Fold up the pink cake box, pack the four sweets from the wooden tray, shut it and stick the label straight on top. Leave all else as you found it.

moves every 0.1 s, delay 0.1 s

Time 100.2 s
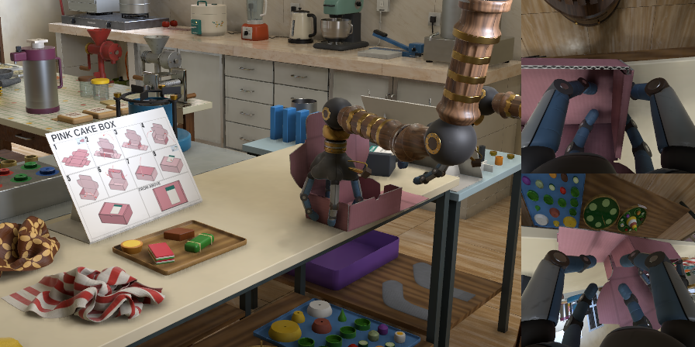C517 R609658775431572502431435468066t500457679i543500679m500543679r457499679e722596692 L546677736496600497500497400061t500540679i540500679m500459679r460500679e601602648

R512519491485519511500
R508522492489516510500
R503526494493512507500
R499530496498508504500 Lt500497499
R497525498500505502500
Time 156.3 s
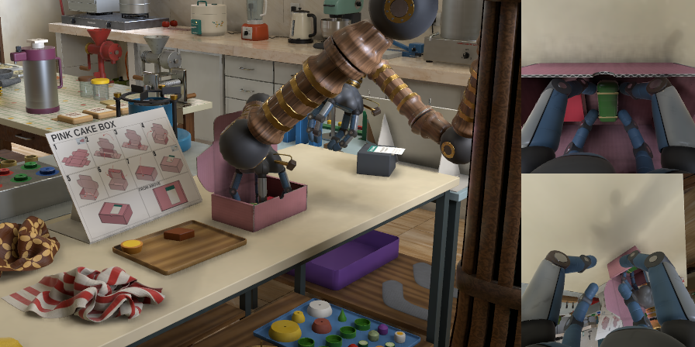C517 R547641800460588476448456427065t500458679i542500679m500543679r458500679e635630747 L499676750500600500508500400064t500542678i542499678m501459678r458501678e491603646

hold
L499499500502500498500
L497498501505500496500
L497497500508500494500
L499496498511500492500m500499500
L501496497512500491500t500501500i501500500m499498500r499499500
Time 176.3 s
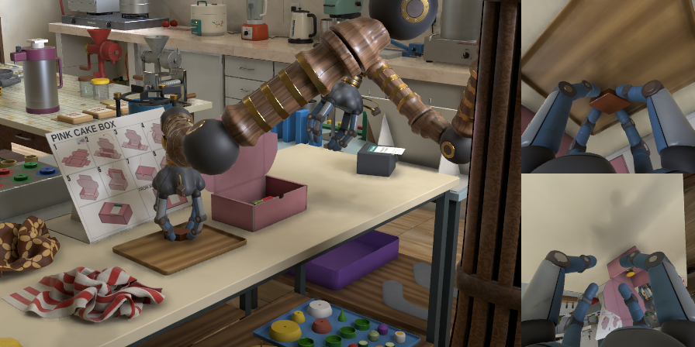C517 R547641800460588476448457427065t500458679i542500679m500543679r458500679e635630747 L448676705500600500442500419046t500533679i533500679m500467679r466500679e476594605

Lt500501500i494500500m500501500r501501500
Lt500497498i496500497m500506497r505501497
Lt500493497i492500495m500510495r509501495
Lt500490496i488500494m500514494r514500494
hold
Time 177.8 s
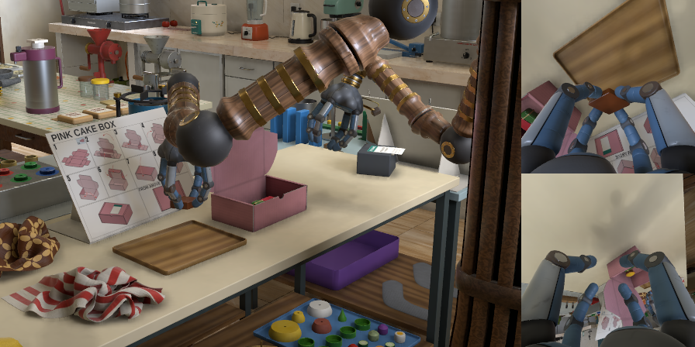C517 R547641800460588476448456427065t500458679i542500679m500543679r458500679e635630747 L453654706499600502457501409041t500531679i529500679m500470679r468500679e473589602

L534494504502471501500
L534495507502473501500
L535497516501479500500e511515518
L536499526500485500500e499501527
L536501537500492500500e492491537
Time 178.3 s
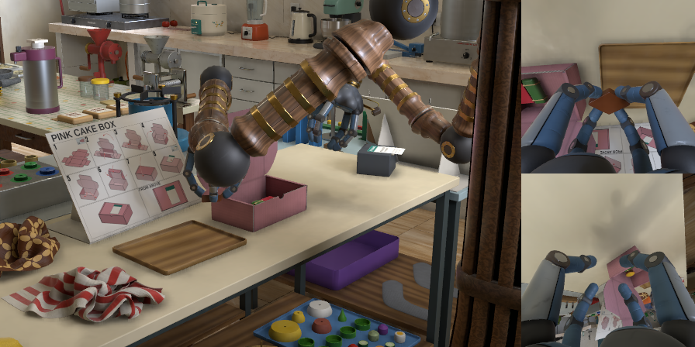C517 R547641799460588476448457427065t500458679i542500679m500543679r458500679e635630747 L471651711496600504504504400041t500531679i529500679m500470679r468500679e481600605

L536502545e495493545
L536503548e502497550
L536503547e506499550
L529502539501500500500e507498541
L521501527
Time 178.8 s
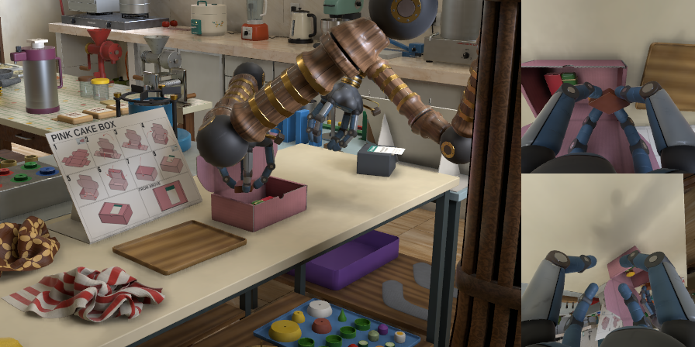C517 R547641800460588476448456427065t500458679i542500679m500543679r458500679e635630747 L492653738496600502508503400041t500531679i529500679m500470679r468500679e481597634

L510500513
hold
L500499498
hold
hold
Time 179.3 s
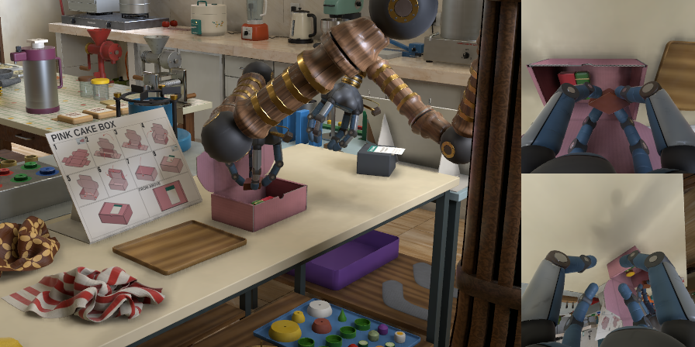C517 R547641800460588476448456427065t500458679i542500679m500543679r458500679e635630747 L494654742496600503508504400041t500531679i529500679m500470679r468500679e482597637

Lt500491496i489499495r512502495
hold
L500499499
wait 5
L499499498
hold
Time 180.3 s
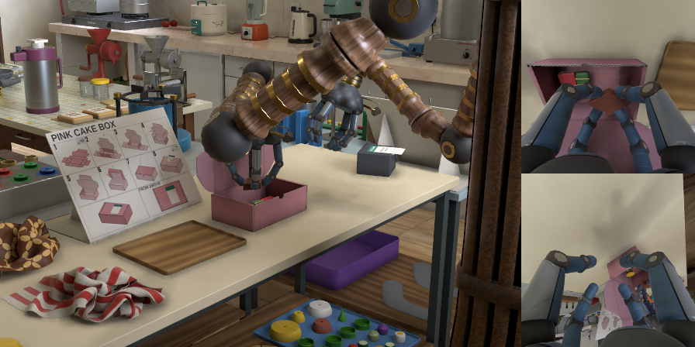C517 R547641800460588476448456427065t500458679i542500679m500543679r458500679e635630747 L494654742496600503508504400041t500531679i529500679m500470679r468500679e482597637

hold
hold
L502513499497500496500
L502527498494500493500
L502531498493500493500
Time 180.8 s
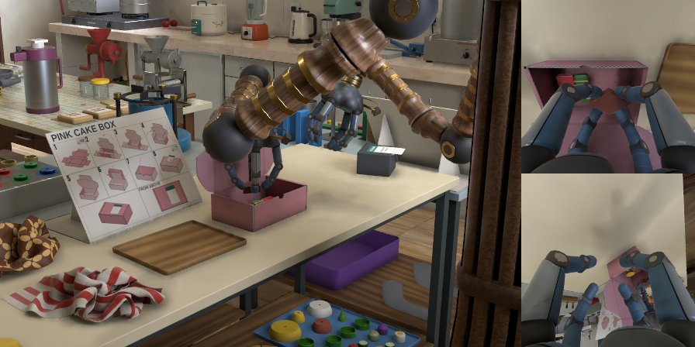C517 R547641800460588476448456427065t500458679i542500679m500543679r458500679e635630747 L494658741500600500508500400041t500531679i529500679m500470679r468500679e482598638

L501528498495500494500m501512494r512501495
L501524499497500496500e504502506
L501520499
L500519498
L501518498
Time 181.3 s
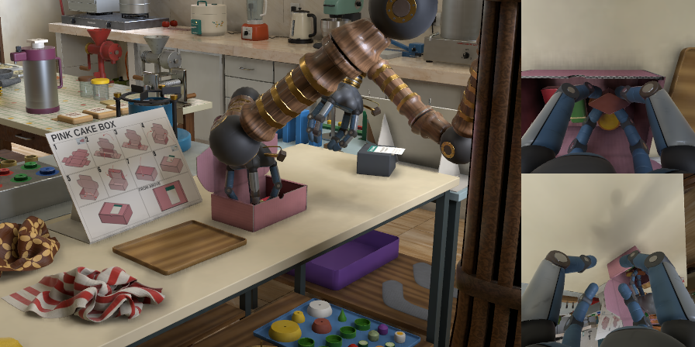C517 R547641800460588476448456427065t500458679i542500679m500543679r458500679e635630747 L495672741508599493508492401041t500531679i529500679m500470679r468500679e486600642

L501511499
Lt500493497i492500496m501509496r509501496
L500500499t500497499i497500499m500503499r503500499
Lt500501500i500499500m500499500r499500500
Li501499500m500498500r498500500
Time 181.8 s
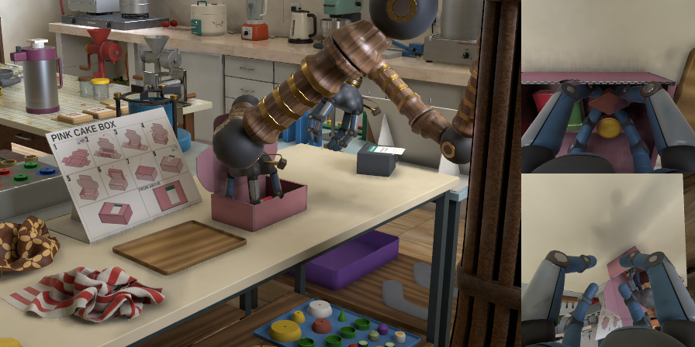C517 R547641800460588476448456427065t500458679i542500679m500543679r458500679e635630747 L495676741508599493508492401042t500532679i530501679m500470679r468500679e488602641

Lt500501499i502499499m500498500r498500500
Lt500502499i502500499m500497500r498500500
Lt500504500i503500500m500497500r497500500
hold
Lt500503500r499500500
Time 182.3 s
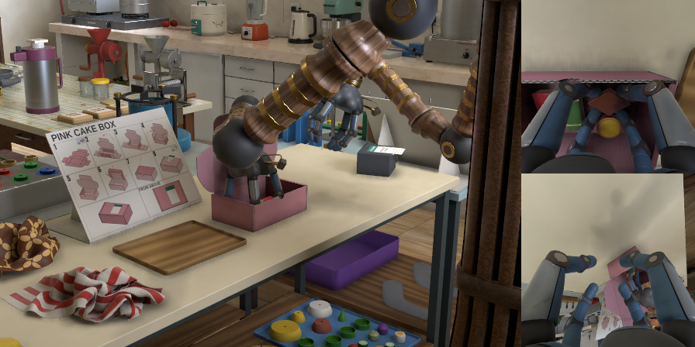C517 R547641800460588476448456427065t500458679i542500679m500543679r458500679e635630747 L495677741508599493508492401051t500536679i534500679m500466679r464500679e488602641

Lt500502500
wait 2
L499481499502500502500
L499462500504500504500
L499450499505500506500t500499500i502500500m500499500e486487493
L499448496507501507500t500501500i505500500m500495500r497500500e485486490
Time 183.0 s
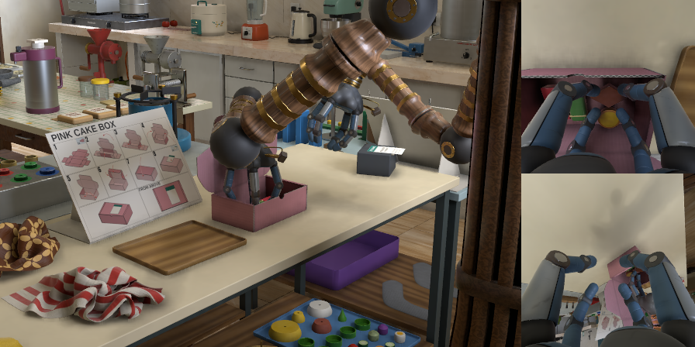C517 R547641800460588476448456427065t500458679i542500679m500543679r458500679e635630747 L495668741505600496508495400052t500538679i534500679m500466679r464500679e486601640

L493453487508507506500t500505500i508500500m500492500r494500500e484488479
L488461478507515504500
L481468469507521502500m500496500
R498497499501499500500 L477472463507525500500
R491491498503496499500e498493515 L477474461506527499500
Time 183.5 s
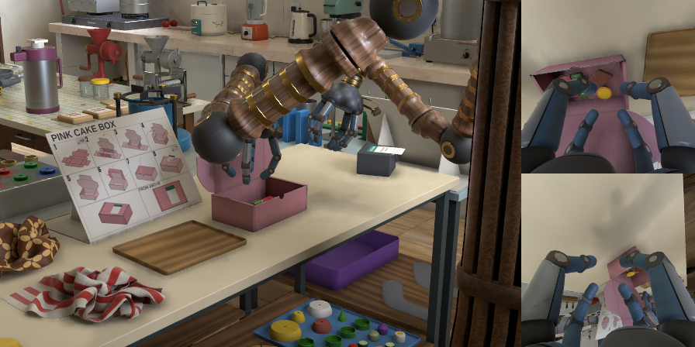C517 R547641800460588476448456427065t500458679i542500679m500543679r458500679e635630747 L489645733496599511488510401064t500542679i542500679m500458679r458500679e477595624

R481483498505491498500e496485529 L477474463506527499500
R471474499508486496500e490474544 L475475469506527500500
R462467498510482495500e482464554 L473476478505527501500
R458465497510480495500e475458555 L472477494502527502500
R458465497510480495500e471454550 L470477508501527503500
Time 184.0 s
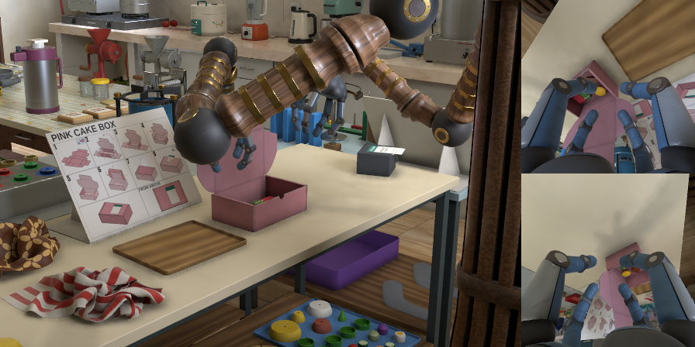C517 R534631799470593480462469413065t500458679i542500679m500543679r458500679e630619765 L476631716504597523440521423065t500542679i542500679m500458679r458500679e471586599

R460470496510482495500e472452544 L470476517501527504500
R463479493509486496500e476453537 L471477519501527504500
R470498488508492496500e482464526 L475481519500524505500
R476513485506497496500e487476515 L481487520499520505500
R487512489e493488507 L494503523497512505500
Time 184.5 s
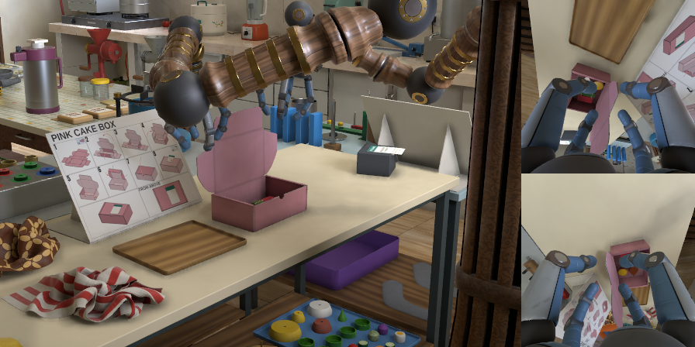C517 R513620796485598490487488402065t500458679i542500679m500543679r458500679e617595787 L459619724509598520409516462065t500542679i542500679m500458679r458500679e462569607

R497504496 L505516524496505505500
L508514516
R502499500500500501500
hold
R501499498 L501499497500500501500
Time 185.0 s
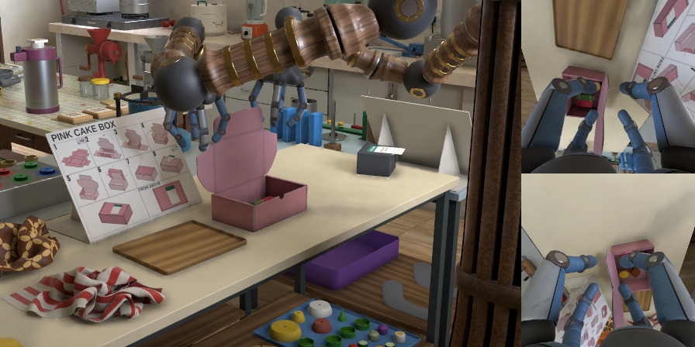C517 R510623794487599492488491401065t500458679i542500679m500543679r458500679e616592789 L459623734506599514404509473065t500542679i542500679m500458679r458500679e461566619

hold
L501500500
hold
hold
hold
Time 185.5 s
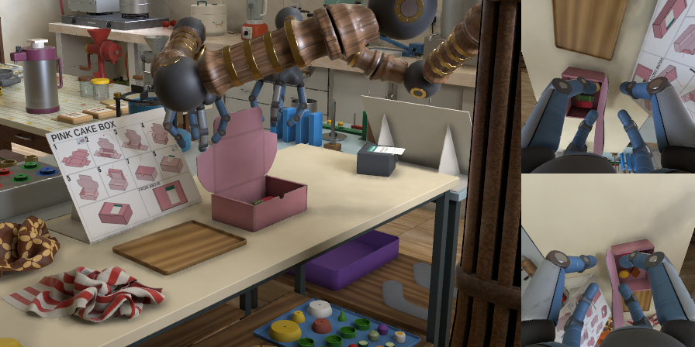C517 R510623794487599493488491401065t500458679i542500679m500543679r458500679e616593789 L458623733505599514404509473065t500542679i542500679m500458679r458500679e461566619

hold
hold
R496506493e497495503 L506506505
R491514488501500499500e495491505 L511513511499499501500
R490517487e494489506 L514516513
R490516487501500499500e493489505 L513516514499499501500
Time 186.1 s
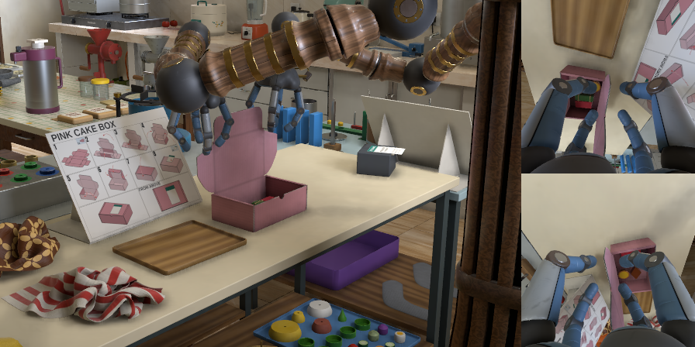C517 R507627790488599494488492401065t500458679i542500679m500543679r458500679e615591790 L461627736504599513404508472065t500542679i542500679m500458679r458500679e462567622

R491515486501500499500e491495500 L513516513499499501500
R492514486501501500500 L513515511499498501500
R496510489500511500500 L510510505500488500500
R501504492498522500500 L508504500501478498500
R504502493497527501500 L507502497501473497500e505512499
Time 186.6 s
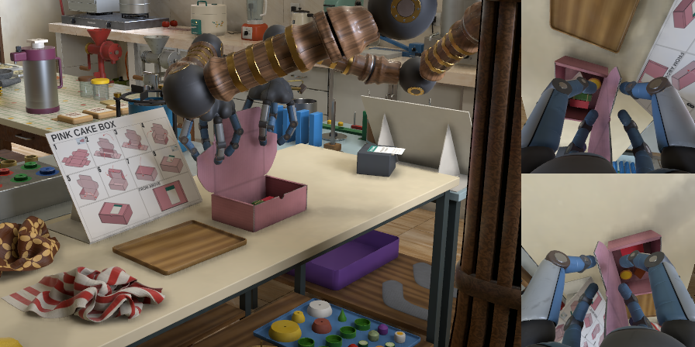C517 R503635784489599495471492405065t500458679i542500679m500543679r458500679e612592788 L467635742502599513411508455065t500542679i542500679m500458679r458500679e465573628

R504502494497528501500 L507502497501473497500e505511499
R504502494496527501500 L507501498502473496500e506514498
R504501493495526501500 L507501498503473495500
R504499492492525503500 L509499499505475493500t500499500
R503497490489524506500m497500501 L511497499508476490500m496499500
